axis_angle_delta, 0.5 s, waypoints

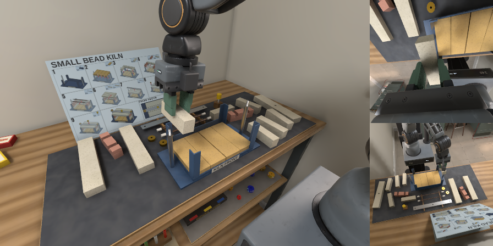R 418 193 214, 0 13 -99, -1 -99 -13, 29. Base. Camera 109 361 410, 70 -43 -57, -53 -85 -1

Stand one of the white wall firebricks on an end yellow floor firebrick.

position: -1.2 -2.9 -9.4; rotation: 0.98 -0.10 -0.16 0.6; gripper: 1.5
base: 0.0 0.0 0.0
